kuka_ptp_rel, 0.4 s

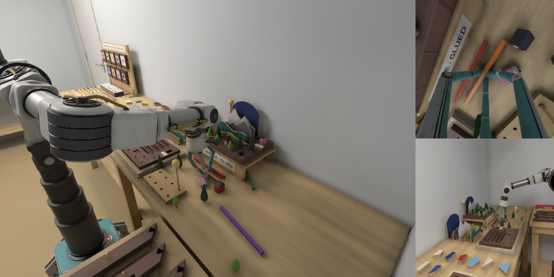R joints 110 87 -123 103 -97 63 19, 469 -460 13, 23 0 -97, -97 0 -23, 5, tips 0 -13 199, 4 5 198, -5 5 197. Torso joints 384. Base. Camera 31 -996 554, 56 67 -48, 76 -65 -2

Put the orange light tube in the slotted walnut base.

PTP_REL {A1 3.24, A2 -0.55, A3 5.07, A4 6.27, A5 1.18, A6 10.22, A7 5.88}
GRIP(5.3)
SET_index({index_x -1.2, index_y 1.1, index_z -1.1})
SET_middle({middle_x 3.2, middle_y 0.4, middle_z -0.9})
